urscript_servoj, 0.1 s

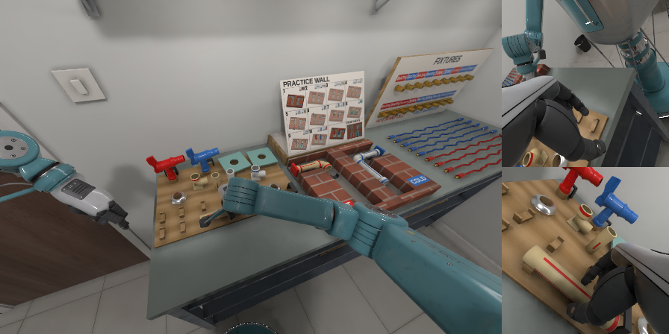R joints 62 7 -76 101 23 -87 62, 458 70 36, 0 1 -100, 94 34 0, 20, tips 15 22 124, 15 72 125, 7 43 74. L joints 75 82 -71 108 122 -80 -79, 363 341 123, 0 1 -100, 20 98 1, 29, tips 15 -17 124, 15 -77 125, 6 -44 74. Torso joints 299. Base. Head 0 43. Camera 154 0 510, 73 0 -68, 0 -100 0
servoj([1.0850, 0.1295, -1.3183, 1.7692, 0.4080, -1.5128, 1.0800]) # right
rq_move(201) # right
set_thumb([0.015, 0.022, 0.124]) # right
set_index([0.015, 0.072, 0.125]) # right
set_middle([0.007, 0.043, 0.074]) # right
servoj([1.3156, 1.4276, -1.2407, 1.8871, 2.1296, -1.3920, -1.3851]) # left
rq_move(179) # left
set_thumb([0.015, -0.017, 0.124]) # left
set_index([0.015, -0.077, 0.125]) # left
set_middle([0.006, -0.044, 0.074]) # left
set_torso([0.299])
set_base([0.000, 0.000, 0.0000])
set_head([-0.0016, 0.7512])

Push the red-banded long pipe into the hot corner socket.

rq_move(215) # right
set_thumb([0.015, 0.026, 0.124]) # right
set_index([0.015, 0.069, 0.125]) # right
set_thumb([0.015, -0.016, 0.124]) # left
set_index([0.015, -0.076, 0.125]) # left
set_middle([0.006, -0.043, 0.074]) # left
